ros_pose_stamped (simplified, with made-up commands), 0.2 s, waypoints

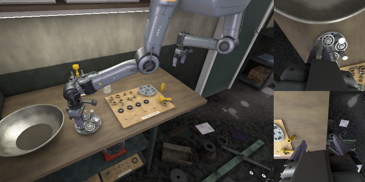R 274 -281 1001, 0 0 -100, 0 -100 0, 94. L 237 571 905, 0 0 -100, 77 -64 0, 22. Base. Camera -345 695 1519, 60 -53 -60, -63 -77 4
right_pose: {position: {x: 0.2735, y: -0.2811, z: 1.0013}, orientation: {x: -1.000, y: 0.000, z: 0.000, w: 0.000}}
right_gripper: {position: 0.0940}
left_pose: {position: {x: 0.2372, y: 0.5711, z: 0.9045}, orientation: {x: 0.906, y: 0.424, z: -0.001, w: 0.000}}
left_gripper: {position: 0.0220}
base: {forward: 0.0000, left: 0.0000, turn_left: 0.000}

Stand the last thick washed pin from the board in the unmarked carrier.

right_pose: {position: {x: 0.2736, y: -0.2810, z: 1.0013}, orientation: {x: -1.000, y: 0.000, z: 0.000, w: 0.000}}
left_pose: {position: {x: 0.2362, y: 0.5720, z: 0.8975}, orientation: {x: 0.906, y: 0.424, z: -0.002, w: 0.000}}
left_gripper: {position: 0.0000}
base: {forward: -0.0001, left: 0.0000, turn_left: 0.000}
